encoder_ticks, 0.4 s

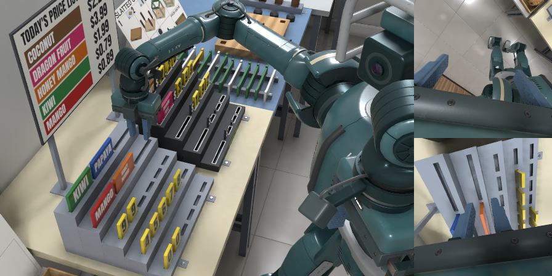R joints 108 59 -106 95 -81 89 -25, 476 -336 214, -1 -1 -100, -86 51 0, 28. L joints 13 143 22 95 -30 111 -158, 268 318 543, 0 0 -100, 0 -100 0, 110. Torso joints 422. Base. Camera 516 598 1025, -17 -73 -67, -98 21 1
3280,2723,836,3126,1126,3062,1761,28,2198,3674,2295,3127,1710,3313,247,110,422,0,0,2048

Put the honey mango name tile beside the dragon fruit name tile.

3216,2571,850,3011,1128,3015,1795,28,2198,3675,2296,3127,1711,3313,247,110,422,0,0,2048
